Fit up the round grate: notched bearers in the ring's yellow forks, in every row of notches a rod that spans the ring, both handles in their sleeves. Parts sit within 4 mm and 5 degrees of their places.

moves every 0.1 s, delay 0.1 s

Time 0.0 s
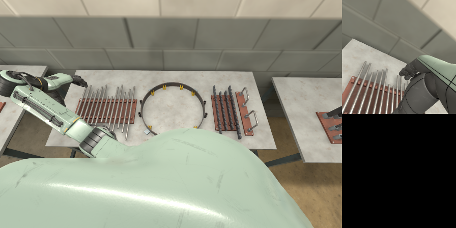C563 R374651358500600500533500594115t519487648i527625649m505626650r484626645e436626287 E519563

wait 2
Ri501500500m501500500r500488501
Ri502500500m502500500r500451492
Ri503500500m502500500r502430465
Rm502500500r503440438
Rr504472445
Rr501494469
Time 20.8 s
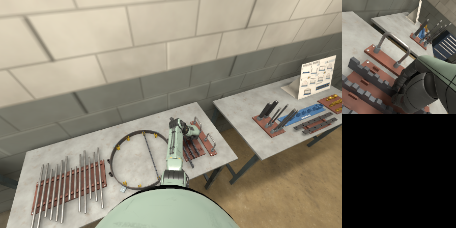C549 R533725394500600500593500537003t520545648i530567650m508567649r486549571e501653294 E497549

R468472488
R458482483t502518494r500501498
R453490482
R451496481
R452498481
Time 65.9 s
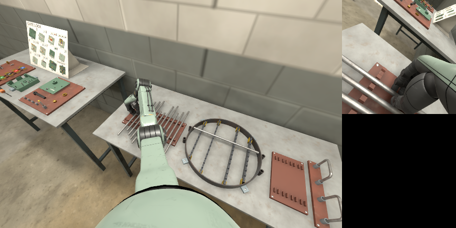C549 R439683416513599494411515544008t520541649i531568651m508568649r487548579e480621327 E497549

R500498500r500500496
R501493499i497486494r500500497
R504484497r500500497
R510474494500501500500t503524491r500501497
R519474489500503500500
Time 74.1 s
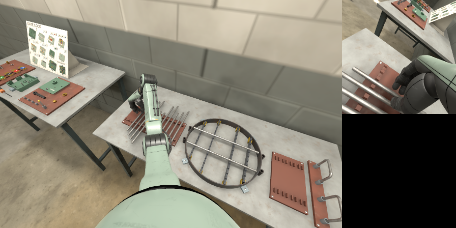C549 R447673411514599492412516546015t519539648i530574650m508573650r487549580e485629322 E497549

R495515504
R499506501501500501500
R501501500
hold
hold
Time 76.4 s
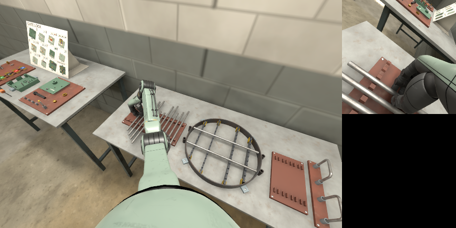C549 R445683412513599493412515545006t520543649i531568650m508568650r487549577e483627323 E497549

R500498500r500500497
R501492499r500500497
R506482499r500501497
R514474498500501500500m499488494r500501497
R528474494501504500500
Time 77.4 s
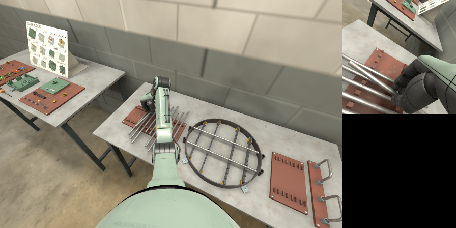C549 R469671407511599493422513561006t519543648i530568650m508568650r487550569e494637315 E497549

R551499490501518500500
R551500489500518500500
R550500490500518500500
R550500490501518499500
R550499489501518499500
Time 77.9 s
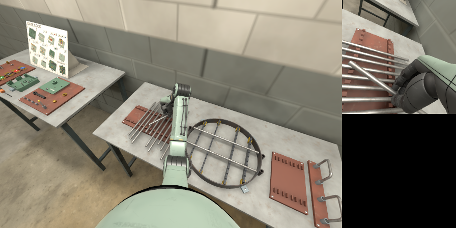C549 R497671402507599491448511585006t519543648i530568650m508568650r486551567e505645306 E497549

R550499489501518500500
R550499490501517500500
R551499490501517500500
R550500490501518500500
R550500490500518500500
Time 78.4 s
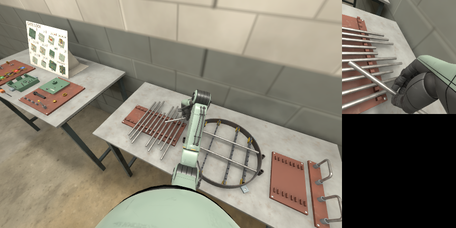C549 R525671396503600492480508598006t519543648i530568650m508568650r486551567e514649298 E497549

R550499490501518499500
R550499489501518499500
R550499489501518500500
R550499490501518500500
R550500490501518500500
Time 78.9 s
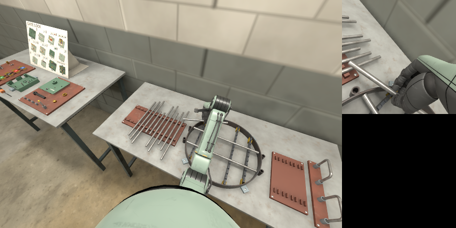C549 R554671390499600493515507599006t519543648i530568650m508568650r486551567e522650294 E497549

R550501490501517499500
R548504490501514499500
R544507490501511499500
R532511493500506500500
R519512496500502500500
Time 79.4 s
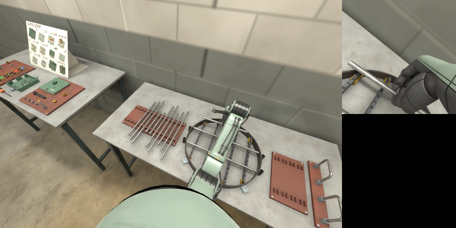C549 R581673384497600495543505590006t519543648i530568650m508568650r486551567e530649292 E497549

R508508498
hold
R499499500500500499500
hold
hold
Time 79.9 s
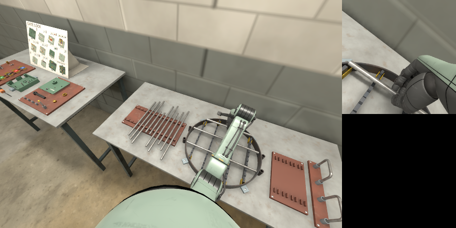C549 R586677383497600495545505589006t519543648i530568650m508568650r486551567e532648291 E497549

R500501500500501499500
R499504499499501498500
R499507499
R499508500
R500507500
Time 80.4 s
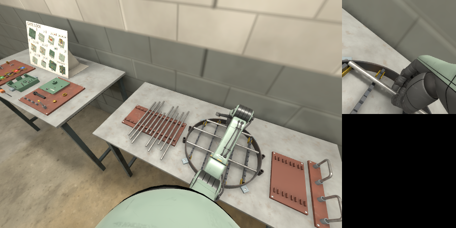C549 R586679383499600495546505589006t519543648i530568650m508568650r486551567e531649291 E497549

R500506500
R500503500
hold
hold
Rt501513496i499493497m500494497
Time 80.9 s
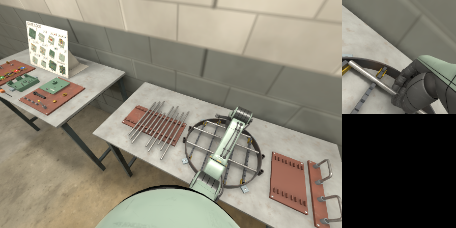C549 R586682383499600495546505589006t519543648i530568650m508568650r486551567e531649290 E497549

R499499500t500501500i500499500m500499500
Rt500499500i500501500m500501500
R500497500
R500491500t500500499i500501500m500501500
R497483500t500499500i500501500m500501500
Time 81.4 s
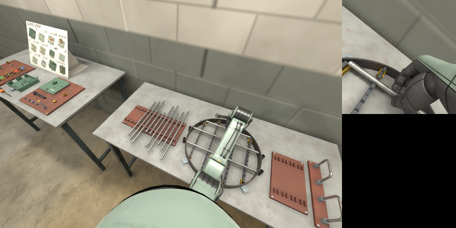C549 R586680383499600494546505589009t519541649i531570651m508570650r486551567e530649290 E497549

R484478503500499500500t500497500i500504500m500503500r500499502
R470476506500496500500r500499506
R458482508499490500500r500497508
R451489510498485500500m500501500r500498508
R449495511498483500500r500499506
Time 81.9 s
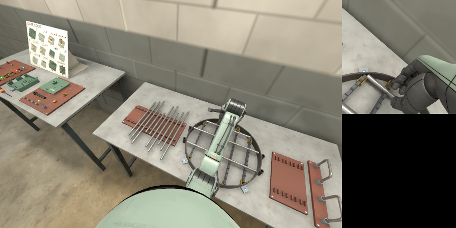C549 R571670386500600494536505593015t519539649i531573650m508573650r487549574e527649293 E497549

R449498511499482501500r500500504
R449499510499481501500
R449499510498481500500
R449500510498481500500r500500501
R449500510499481501500
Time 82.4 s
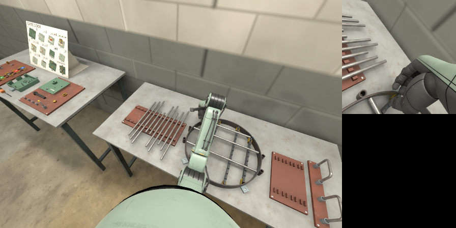C549 R542669392504600492501508600015t519539649i531574650m508573650r487548579e519650295 E497549

R449500511499481501500
R449500511499482501500
R449500510499482501500
R449500510498481500500
R449500510498481500500
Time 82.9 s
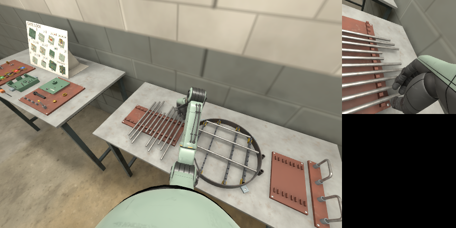C549 R514669397507599491466511593015t519539649i531574650m508573650r487548580e511648300 E497549

R449500510499482501500
R450500510499482501500
R449499510499481501500
R450500510499481500500
R450501510499482500500
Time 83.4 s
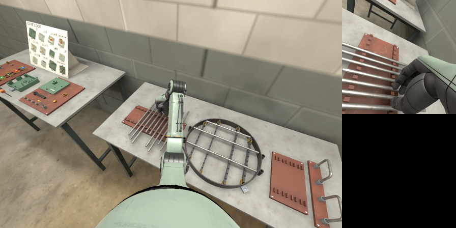C549 R485669403510599491434514574015t519539649i531574650m508573650r487548580e501643309 E497549

R449502510499482501500
R449504510499482501500
R452508509500485500500
R455512509500488501500
R470517506500493501500
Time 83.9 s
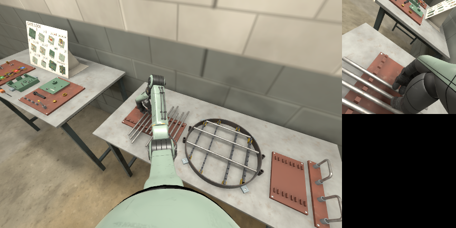C549 R457672408514599492414516549015t519539649i531574650m508573650r487548580e490633319 E497549

R487519503500497501500
R497513501
hold
hold
hold
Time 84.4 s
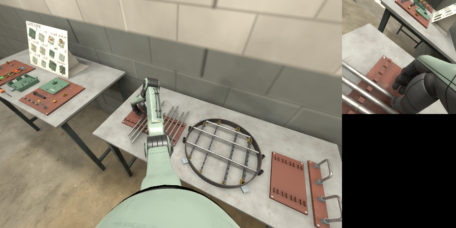C549 R451678410513599493412515544015t519539649i531574651m508573650r487548580e486630321 E497549

R500507499
R501513498
R501513498
R501509500t500501500i500496499m500498500
R500506500t500504501i500493500m500495500
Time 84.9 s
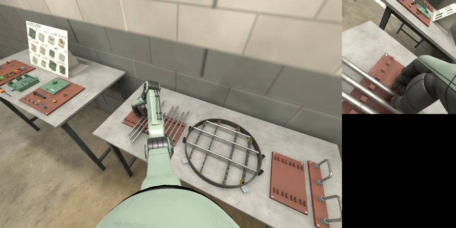C549 R452682409513599493412515544014t519540648i531574650m508573650r487548580e486631320 E497549

R500504499t500498501i500494500m500495500
Rt500498500i500494500m500494500
R501502500t501505498i499496498m500498498
Rt502516495i498493497m499495497r500500497
Rt503525491i498490495m499491495r500500496
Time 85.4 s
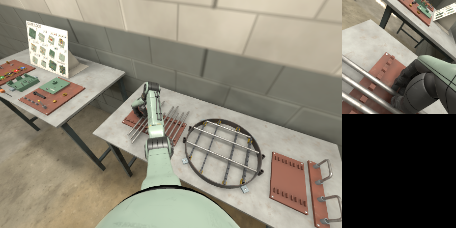C549 R452684409513599493412515544008t519541648i531568650m508568650r487548580e487631320 E497549

Rt503527490i498488495m499490495
Rt503525491m499489495r500500496
R499496500i497487495
R500491499r500500497
R506481499501500500500r500501497
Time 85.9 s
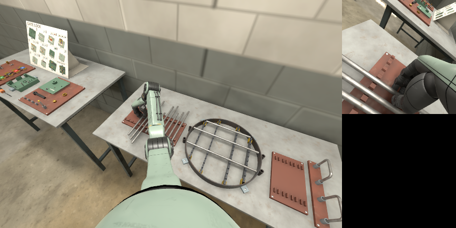C549 R452683409513599493412515544006t519543648i531568650m508569650r487549574e487632320 E497549

R514474497501501500500
R528474493501505500500r500501497
R542481489502509501500
R548488488503513501500r500501497
R548494488503517501500
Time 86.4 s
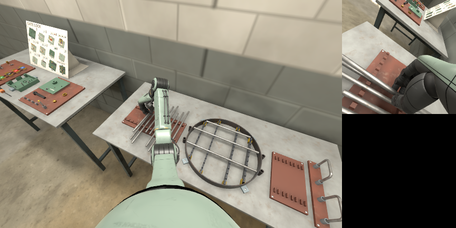C549 R466672405511599495417512554006t519543648i531568650m508569650r487550570e492636316 E497549

R547497488504518501500
R546499488504517501500r500501499
R546499488504517501500
R547499488504518501500
R547499488504518501500
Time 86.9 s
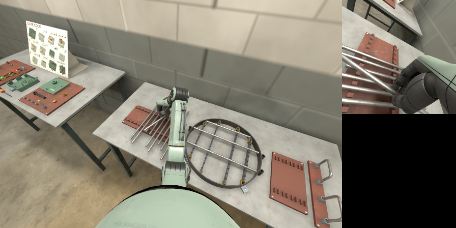C549 R492671399507600500439504579006t519543648i531568650m508569650r486551567e503648302 E497549

R546500488504517501500
R545500488504517501500
R545499488504517501500
R546499488504517500500
R546500488504518500500
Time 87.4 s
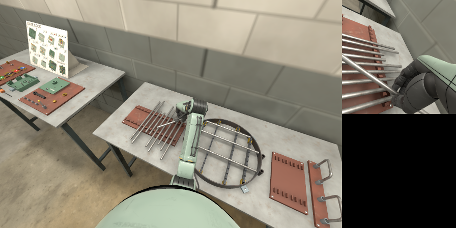C549 R518671393505600507469495595006t519543648i531568650m508569650r486551567e510655289 E497549

R545500488504518501500
R545499488504517501500
R546499488504517501500
R546499488504517501500
R545500488504517501500
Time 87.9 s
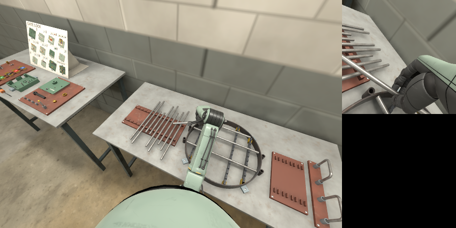C549 R544671386506599513503487599006t519543648i531568650m508569650r486551567e514658280 E497549

R545499488504518500500
R545500488504518500500
R545502488504517501500
R545505488504515501500
R543507489503512500500
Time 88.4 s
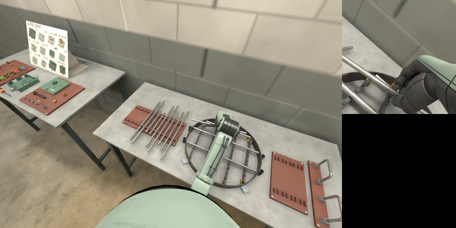C549 R570672380508598518536480591006t519543648i531568650m508569650r486551567e518660275 E497549

R532510492501507500500
R519511495501503499500
R508508498
hold
hold
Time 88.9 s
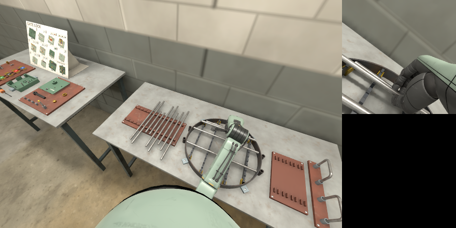C549 R583677377510598520544478587006t519543648i531568650m508569650r486551567e520660273 E497549

hold
hold
hold
R499498500
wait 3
R500503499
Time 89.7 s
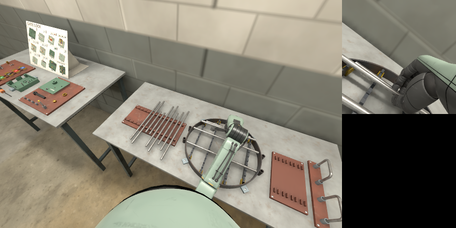C549 R582677377510597520544478587006t519543648i531568650m508569650r486551567e520660273 E497549

R501507499500501500500
R500509499
R500508500
R500506500
R500502500
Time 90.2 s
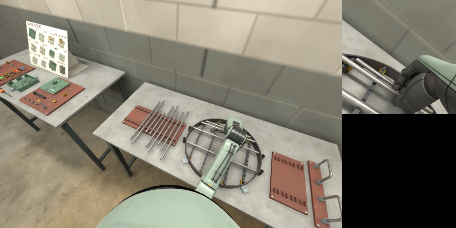C549 R583681377510598520545478587006t519543648i531568650m508569650r486551567e519660272 E497549

hold
hold
R499500500t502524491
hold
R499501500
hold
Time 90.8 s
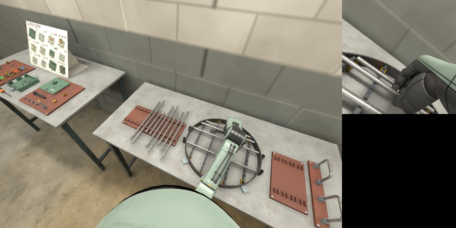C549 R583681377510597520545478587006t519543648i530568650m508569650r486551567e519660272 E497549

hold
R500500500
hold
Rt502518494i498490497m500492496
Rt501506498i499497499m500497499
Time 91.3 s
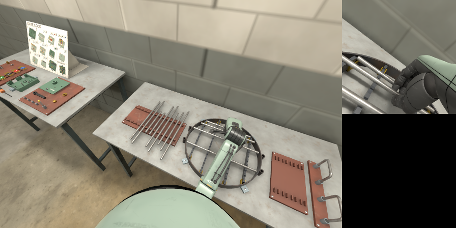C549 R582682377511597520545478587006t519543648i530568650m508568649r486551567e519660271 E497549

R500499500t500499500i500501500m500501500
hold
R500497500i500501500m500501500
R500490500t500500499i500501500m500502500
R497483501t500498500i500502500m500503500
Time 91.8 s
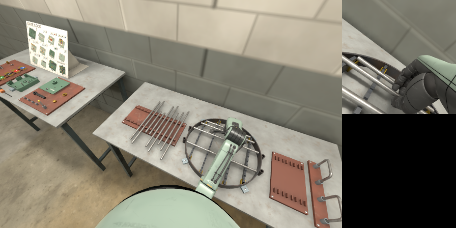C549 R582681377510597520545478587010t519541649i530570650m508570650r486551567e519660272 E497549

R485478504499498500500t500498500i500503500r500499503
R470476507498495500500i500503500r500499506
R459481510497490500500r500499506
R454489512496485499500t501500500r500499507
R453495512496483499500r500499506
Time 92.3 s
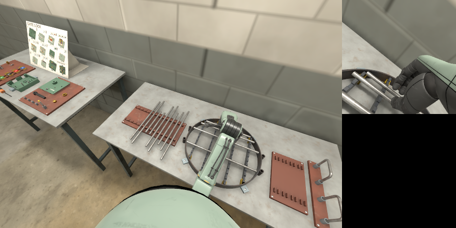C549 R571670379509598518537480591014t519539648i530573650m508573650r487550573e518660275 E497549

R453498512495482499500r500499505
R454499512495481499500r500499503
R454500512495481499500
R453500512495482500500
R453500512496482500500
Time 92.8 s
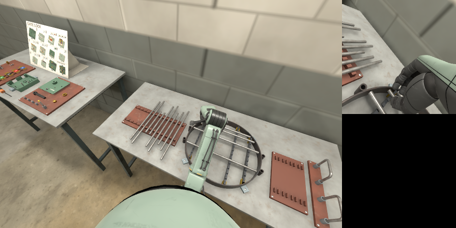C549 R544669386508599512504488599014t519539648i530573650m508573650r487548579e514658280 E497549

R454500511496481499500
R454500511495481499500
R454500512495482499500
R454500512496482499500
R453500512496482500500
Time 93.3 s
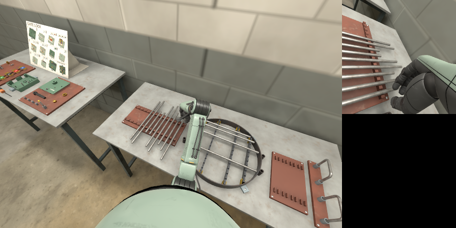C549 R518669392507600505469497595014t519539648i530573650m508573650r487548579e510655289 E497549

R454500512495482500500
R454500512495482499500
R454500512496482499500
R453500511496482499500
R453500511496482499500
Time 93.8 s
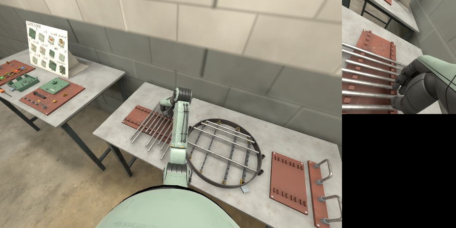C549 R492669398509600499438507578014t519539648i530573650m508573650r487548579e503648302 E497549

R454501511496482500500
R454504511496482500500
R454508512496484499500
R456512511497487499500
R470517507499492500500
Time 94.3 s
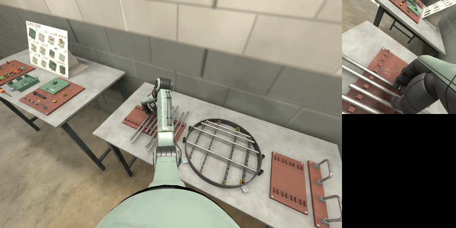C549 R466671404513599494415514551014t519539648i530573650m508573650r487548579e493637315 E497549

R486518503
R496512501500500501500
hold
hold
hold
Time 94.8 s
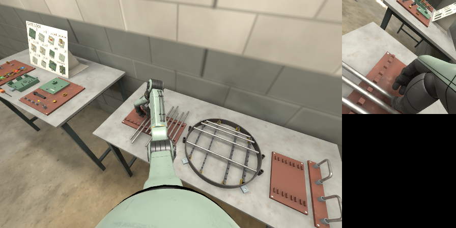C549 R457678406514599493412515544014t519539648i530573650m508573650r487548579e489634318 E497549

hold
hold
R501499500
R501499500
hold
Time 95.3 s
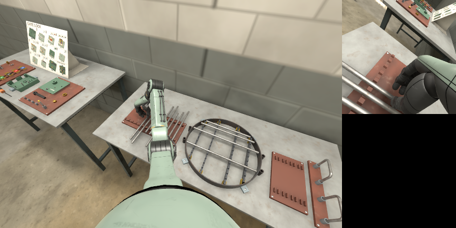C549 R457678406513599493412515545014t519539648i530573650m508573650r487548579e489634318 E497549

hold
R501506499
R502512499
R501513499
R500509500i500498500m500499500
R500507500t500502501i500494500m500495500
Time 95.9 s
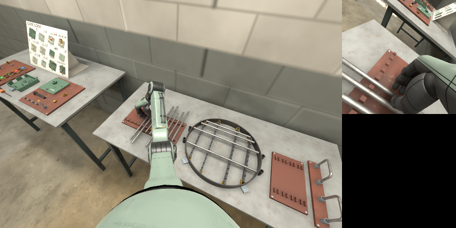C549 R458681406513599493412515545013t520541648i530573650m508573650r487548579e490635317 E497549

Rt500497501
R501503499i500494500m500495500
Rt499500500i500499500m501500500
Rt501510498i499495498m500497498r500500499
R501502499t502519494i498491496m500493496r500500496
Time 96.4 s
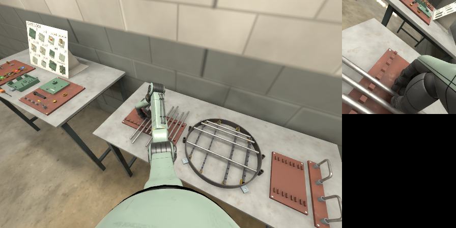C549 R458683406513599493412515545008t519540648i531568651m508568650r487548579e490635317 E497549

Rt503525491i498487495m499489495
R500501500m499489495r500500496
R500497500t503524491r500500497
R501492500r500500497
R505482499i497487495r500501497
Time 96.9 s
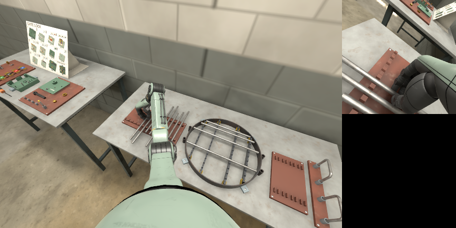C549 R458683406513599493412515545006t520543648i531567650m508568649r487548574e490635317 E497549

R512473497501501500500
R527474492502505500500r500501497
R540480488502509501500
R545488486502514501500r500501497
R545494487502517501500
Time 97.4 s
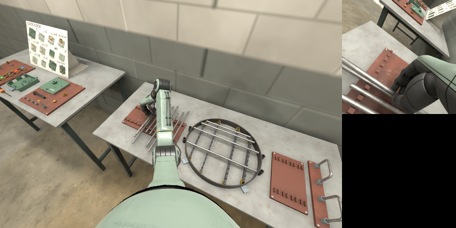C549 R469672403512599495415513552006t520543648i531567650m508568649r487550570e495639313 E497549

R543497487502517501500
R542498487503517501500r500501499
R543499487503518501500
R543500487503518500500
R543499487503517500500
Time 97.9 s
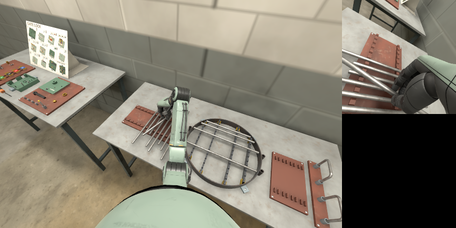C549 R494670396508600497437507577005t519543648i531567650m508568650r487551568e504649300 E497549

R543499487503517501500
R542499488503517501500
R542500487503517500500
R542500487503517500500
R542499487503518501500
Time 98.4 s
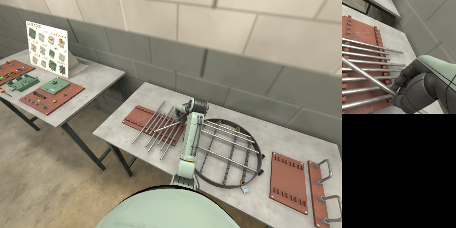C549 R517670389505600501466500594006t519543648i531567650m508568650r487551568e510655289 E497549

R543499487503518501500
R543499487503517500500
R542499487503517500500
R541499487503517500500
R542500487503517500500
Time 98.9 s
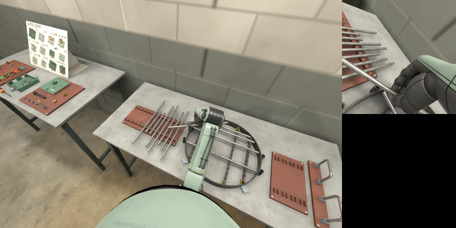C549 R541670382504600506500494600005t519543648i531567650m508568650r487551568e514658280 E497549

R542499487503518501500
R542500487503518501500
R542502487503517500500
R542505487503515500500
R541508487503512500500
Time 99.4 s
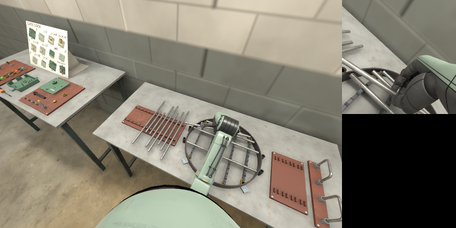C549 R565671375505599511533488594005t519543648i531567650m508568650r487551568e518660275 E497549

R530511491501507500500t504524491
R517512495500503500500
R507507498500501499500
hold
R500498500
